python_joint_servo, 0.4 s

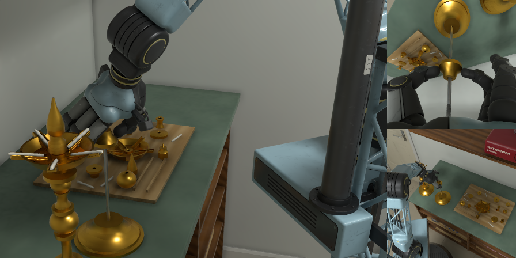R joints -52 15 29 123 -52 42 12, 292 530 258, 44 13 -89, -28 96 0, 45, tips 0 -37 160, 30 95 176, 0 31 161, -30 95 176. Torso joints 546. Base. Camera -689 796 756, 81 -39 -43, -42 -91 3
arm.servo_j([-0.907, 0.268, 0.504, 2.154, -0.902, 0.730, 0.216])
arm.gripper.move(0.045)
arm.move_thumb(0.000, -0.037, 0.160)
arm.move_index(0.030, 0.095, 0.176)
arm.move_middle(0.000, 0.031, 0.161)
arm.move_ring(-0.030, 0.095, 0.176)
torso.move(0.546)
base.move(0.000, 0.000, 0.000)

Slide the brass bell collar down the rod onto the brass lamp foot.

arm.servo_j([-0.987, 0.354, 0.437, 2.207, -1.123, 0.680, 0.462])
arm.gripper.move(0.030)
arm.move_thumb(0.000, -0.022, 0.153)
arm.move_middle(0.000, 0.006, 0.148)
